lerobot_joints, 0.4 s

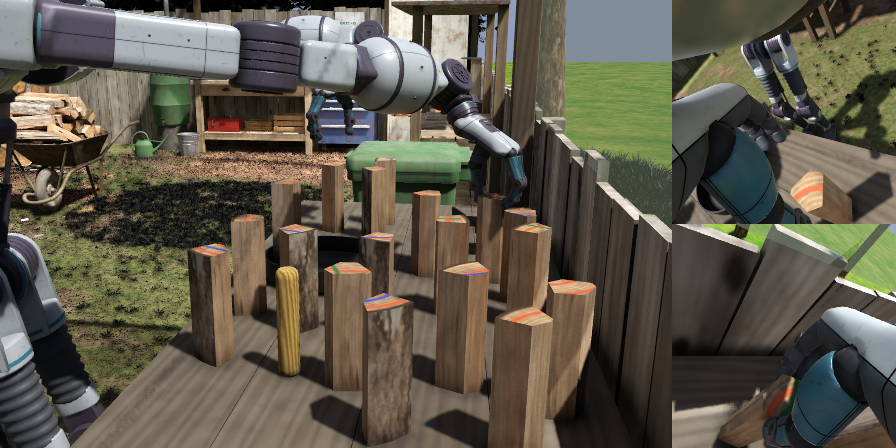R joints 92 -10 -96 31 53 -82 93, 922 95 1030, 0 0 -100, 69 -72 0, 50, tips 22 22 153, 30 90 154, 6 94 155. L joints 87 62 -76 76 114 -114 -122, 597 503 1117, 1 0 -100, 79 61 0, 91, tips 22 -2 153, 30 -113 154, 6 -114 154. Torso joints 560. Base. Camera 563 -1286 1344, 2 97 -26, 100 -2 -1
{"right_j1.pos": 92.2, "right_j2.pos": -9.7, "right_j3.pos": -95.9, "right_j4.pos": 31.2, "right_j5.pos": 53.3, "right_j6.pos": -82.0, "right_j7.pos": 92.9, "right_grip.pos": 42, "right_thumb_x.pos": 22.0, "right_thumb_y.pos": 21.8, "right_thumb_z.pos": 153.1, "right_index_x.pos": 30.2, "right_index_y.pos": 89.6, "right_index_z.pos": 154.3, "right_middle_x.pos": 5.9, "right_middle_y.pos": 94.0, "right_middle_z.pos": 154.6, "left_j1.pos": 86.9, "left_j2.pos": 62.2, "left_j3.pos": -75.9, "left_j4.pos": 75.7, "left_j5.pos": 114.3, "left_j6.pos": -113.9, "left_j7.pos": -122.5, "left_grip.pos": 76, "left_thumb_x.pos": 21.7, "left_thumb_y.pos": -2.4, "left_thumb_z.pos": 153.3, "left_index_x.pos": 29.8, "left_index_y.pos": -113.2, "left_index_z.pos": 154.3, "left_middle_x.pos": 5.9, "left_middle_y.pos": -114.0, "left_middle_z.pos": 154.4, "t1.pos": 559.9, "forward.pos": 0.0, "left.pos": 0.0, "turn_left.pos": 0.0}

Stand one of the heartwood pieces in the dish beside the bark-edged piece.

{"right_j1.pos": 93.1, "right_j2.pos": -8.9, "right_j3.pos": -95.3, "right_j4.pos": 32.9, "right_j5.pos": 53.3, "right_j6.pos": -83.2, "right_j7.pos": 93.0, "right_grip.pos": 29, "right_thumb_x.pos": 24.8, "right_thumb_y.pos": 57.5, "right_thumb_z.pos": 144.0, "right_index_x.pos": 29.8, "right_index_y.pos": 67.0, "right_index_z.pos": 148.5, "right_middle_x.pos": 6.1, "right_middle_y.pos": 80.5, "right_middle_z.pos": 151.4, "left_j1.pos": 86.9, "left_j2.pos": 62.3, "left_j3.pos": -75.9, "left_j4.pos": 75.9, "left_j5.pos": 114.3, "left_j6.pos": -113.8, "left_j7.pos": -122.4, "left_grip.pos": 77, "left_thumb_x.pos": 21.8, "left_thumb_y.pos": -2.0, "left_thumb_z.pos": 153.2, "left_index_x.pos": 29.8, "left_index_y.pos": -113.2, "left_index_z.pos": 154.3, "left_middle_x.pos": 5.9, "left_middle_y.pos": -114.2, "left_middle_z.pos": 154.4, "t1.pos": 559.9, "forward.pos": 0.1, "left.pos": 0.0, "turn_left.pos": 0.0}
